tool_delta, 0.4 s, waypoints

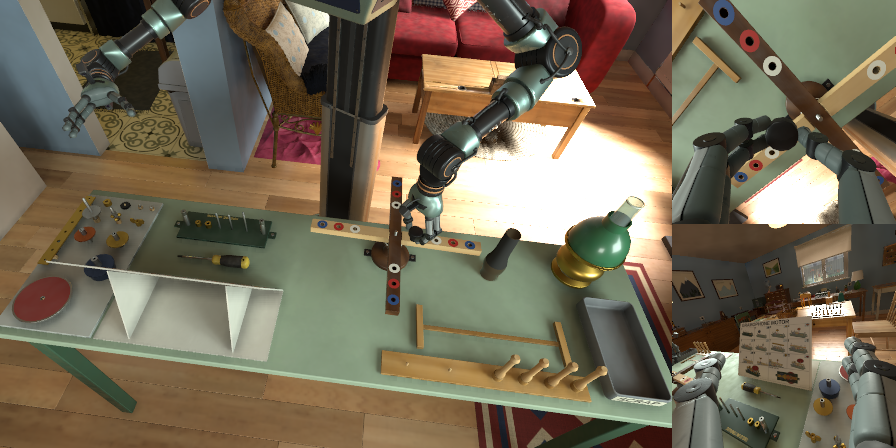R -548 595 809, 34 7 -94, -93 17 -32, 126, tips 0 -75 146, 12 74 147, -12 74 147. L 233 741 608, -1 100 -1, -59 0 80, 26, tips 0 21 145, 12 -22 146, -12 -22 146. Base. Camera 916, 4 76 64, 100 -5 0

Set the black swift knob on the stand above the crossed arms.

R499504504500500501500i500500500m500500500 L504498502500499500485t500482493i500516495m500514495 B504500500
